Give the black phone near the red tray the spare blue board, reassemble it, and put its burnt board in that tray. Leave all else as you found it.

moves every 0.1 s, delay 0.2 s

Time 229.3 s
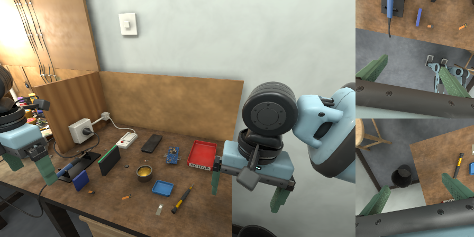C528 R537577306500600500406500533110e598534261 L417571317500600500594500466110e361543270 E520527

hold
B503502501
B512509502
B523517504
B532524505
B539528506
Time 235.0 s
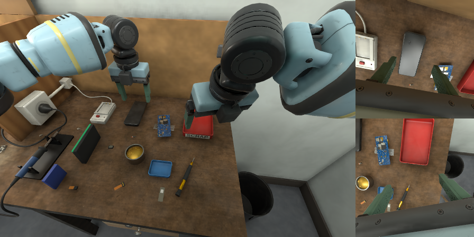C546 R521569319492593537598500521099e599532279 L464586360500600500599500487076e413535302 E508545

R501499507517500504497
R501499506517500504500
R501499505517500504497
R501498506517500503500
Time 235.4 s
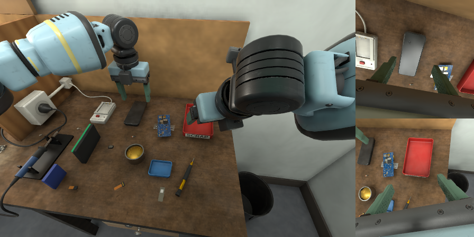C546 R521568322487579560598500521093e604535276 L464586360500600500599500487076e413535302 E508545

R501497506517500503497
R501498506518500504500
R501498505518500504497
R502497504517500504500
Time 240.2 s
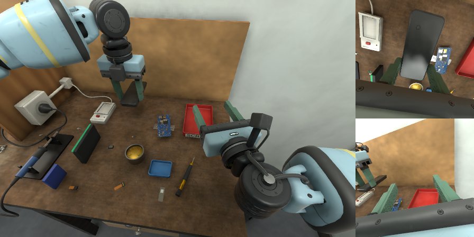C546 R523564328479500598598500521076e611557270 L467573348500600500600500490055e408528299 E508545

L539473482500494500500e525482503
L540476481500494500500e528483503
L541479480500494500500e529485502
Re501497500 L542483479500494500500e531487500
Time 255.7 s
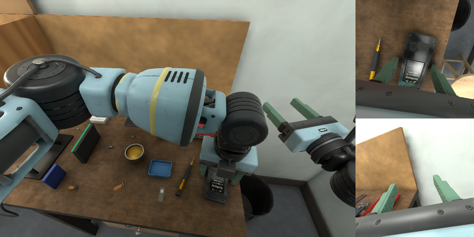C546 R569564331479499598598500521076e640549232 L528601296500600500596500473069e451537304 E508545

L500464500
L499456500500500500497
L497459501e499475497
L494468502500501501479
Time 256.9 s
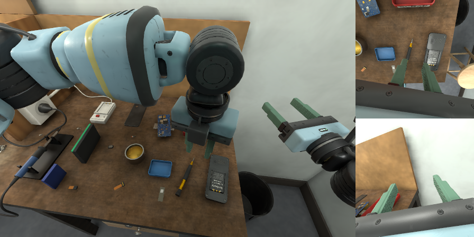C546 R569564331479499598598500521076e640549232 L510580302500600500591500459032e433528304 E508545

L500514500
hold
hold
hold
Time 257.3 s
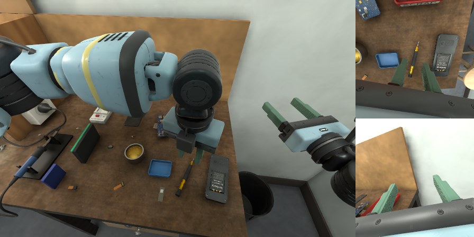C546 R569563331479499598598500521076e640549231 L509586302500600500590500457032e431531305 E508545

L500507500
L500514500
L501522500
L501526500
L501524500
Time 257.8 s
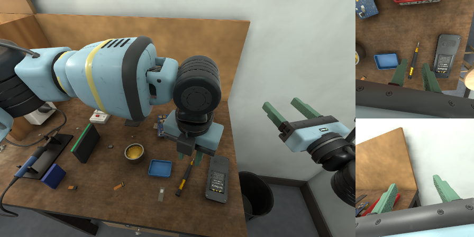C546 R569563331479499598598500521076e640549231 L509590302500600500590500457032e431534305 E508545

L501519500
L500514500
L500510500
L500505501
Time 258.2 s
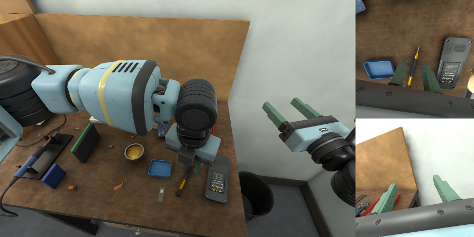C546 R569563331479499598598500521076e640549231 L509600302500600500590500457032e432539305 E508545

L500502500
hold
L500500500500500500468
hold
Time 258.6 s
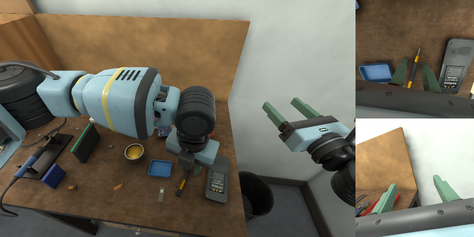C546 R569563331479499598598500521076e640549231 L509602302500600500590500457032e432540305 E508545

hold
hold
hold
hold
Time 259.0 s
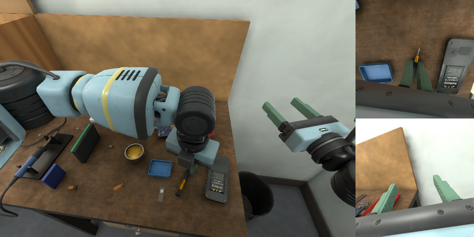C546 R569563331479499598598500521076e640549231 L509602302500600500590500457009e432540305 E508545

L500490500e500491499
L500477500e500483499
L500465500
R500501500499500500500 L499458499
L500452500
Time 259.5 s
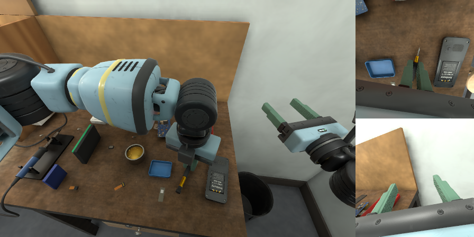C546 R569564331479499598598500521076e640549232 L509594302500600500590500457009e432535305 E508545

L501452502
L503457506500497501500
R498500500500500500494 L505462512500493501500e507479496
R488500499 L508470518500488500500e508482496
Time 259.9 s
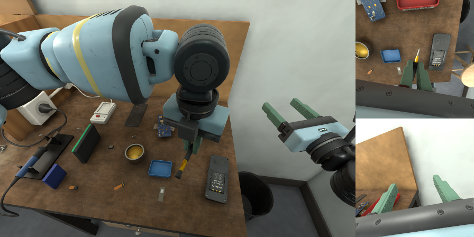C546 R569564331479499598598500521076e640549232 L510573303500600500591500459009e433525304 E508545

R475500498500500500485 L510476522500485500500e512484496
R463500498 L511481526500483500500
R454500497500500500490e480505541 L512484528500483500500
R450500497e473506546 L511490527500483500500
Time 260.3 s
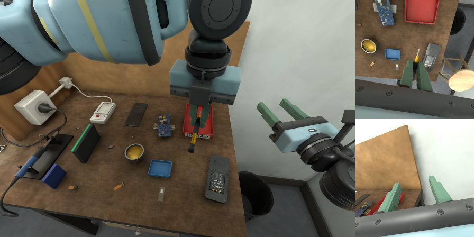C546 R559564331479499598598500521059e636551240 L514561313500600500598500479009e438518302 E508545

R449499497500500500489e468509546 L511493526501483499500
R449500496500500500500e464511544 L511496526501483499500
R451500496500500500494e462510540 L511498525500484500500
R460500498e466508531 L510500522500486500500
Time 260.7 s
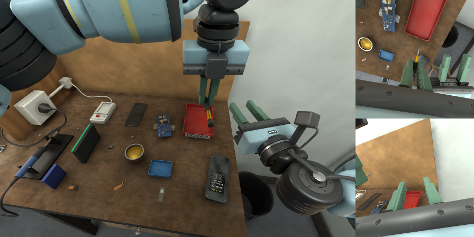C546 R537564329479499598598500521038e623554260 L519558325500600499600500506009e446516301 E508545

R470500498e473506522 L508502517501490500500
R484500498 L504509509501495500500
R495500500 L501515502
L500518500
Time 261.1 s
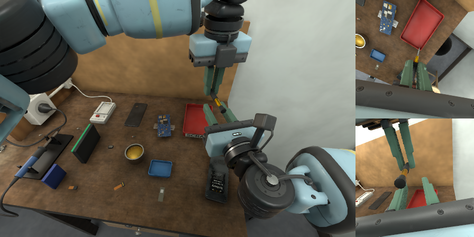C546 R523564328479499598598500521032e611557270 L522559332500600500598500521009e453517300 E508545

R500500500 L500517500
L500511500
hold
L500500499500499500500
